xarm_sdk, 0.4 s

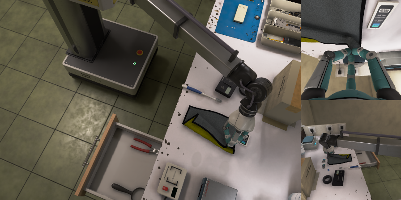R 851 -535 318, 1 -56 -83, 82 -47 33, 2, tips 0 -8 145, 8 6 146, -7 5 147. Camera 637 -836 1242, -14 35 -93, 93 36 0
arm.set_servo_cartesian([851.2, -534.9, 317.8, 158.5, 27.1, 50.3])
arm.set_gripper_position(11)
arm.move_thumb(0.0, -8.1, 145.4)
arm.move_index(7.8, 5.9, 146.2)
arm.move_middle(-7.0, 5.4, 147.2)

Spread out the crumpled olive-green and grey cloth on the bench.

arm.set_servo_cartesian([843.3, -478.0, 303.2, 161.0, 20.1, 45.7])
arm.set_gripper_position(198)
arm.move_thumb(0.0, 17.2, 128.6)
arm.move_index(-23.0, -13.5, 118.6)
arm.move_middle(25.9, -14.9, 116.8)
